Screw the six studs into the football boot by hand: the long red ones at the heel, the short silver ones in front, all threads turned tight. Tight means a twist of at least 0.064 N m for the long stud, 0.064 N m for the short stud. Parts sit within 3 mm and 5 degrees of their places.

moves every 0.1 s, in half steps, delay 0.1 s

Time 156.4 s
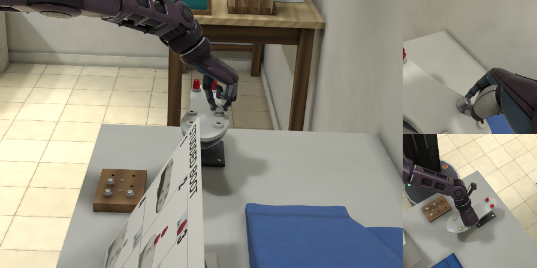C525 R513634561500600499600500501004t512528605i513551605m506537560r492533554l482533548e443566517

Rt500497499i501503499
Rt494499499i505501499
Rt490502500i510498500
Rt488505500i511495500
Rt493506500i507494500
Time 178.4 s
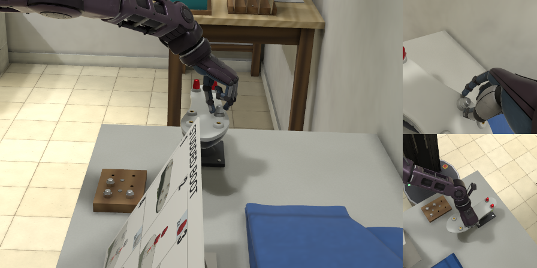C525 R513634561500600500600500501005t502527604i524552605m506537560r492533554l482533548e443566517

Rt511513497i493486495
Rt512509499i494490497
Ri496491497
Rt512509498
Rt511511496i497490495
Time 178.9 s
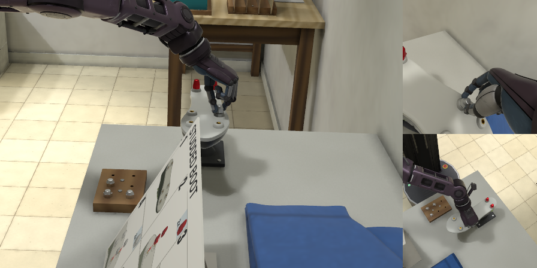C525 R513634561500600500600500501000t505530605i520548605m506537560r492533554l482533548e443566517

Rt510512495i496489494
Rt510513494i496488494
hold
Rt508515494
Ri500486495
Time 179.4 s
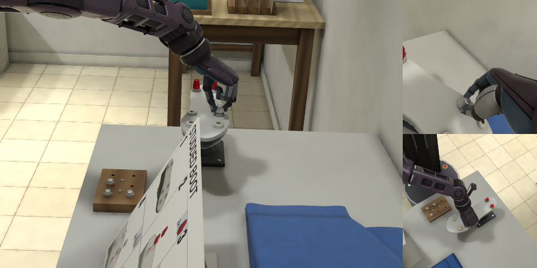C525 R513634561500600499600500501003t511528604i515550605m506537560r492533554l482533548e443566517

Rt502500500i498501500
Rt502497500i498504500
Rt501496500i499505500
R499500503t498497500i501503500
Rt493499500i506501500
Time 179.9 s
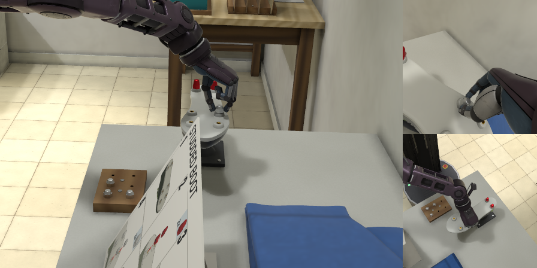C525 R513634561500600500600500501007t514526604i513554605m506537560r492533554l482533548e443566517

Rt489503500i511497500
Rt489505500i511495500
Rt494507499i505493499
Rt503510499i498490498
Rt510513498i494487496
